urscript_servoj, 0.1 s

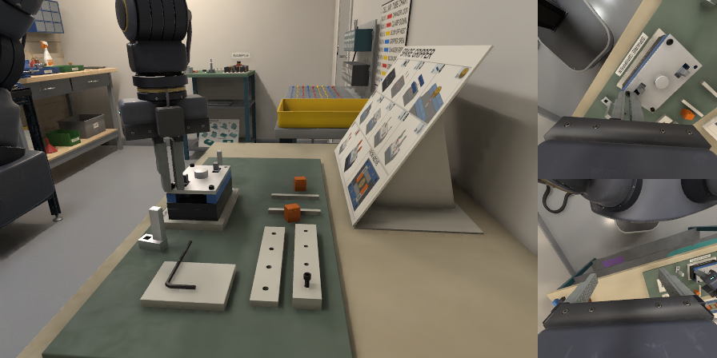R joints -48 -4 -9 113 -16 84 43, 273 -121 320, 0 0 -100, 0 100 0, 110. L joints 8 31 13 115 -40 44 -11, 410 197 83, 0 0 -100, 72 70 0, 7. Torso joints 534. Base. Camera 693 -208 266, -29 89 -36, 95 31 -1
servoj([-0.8392, -0.0655, -0.1521, 1.9730, -0.2794, 1.4668, 0.7507]) # right
rq_move(0) # right
servoj([0.1343, 0.5369, 0.2308, 1.9998, -0.6969, 0.7754, -0.1853]) # left
rq_move(238) # left
set_torso([0.534])
set_base([0.000, 0.000, 0.0000])

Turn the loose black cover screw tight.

servoj([0.1539, 0.5376, 0.2574, 2.0030, -0.7128, 0.7837, -0.2917]) # left
rq_move(254) # left
set_base([0.000, 0.000, 0.0002])
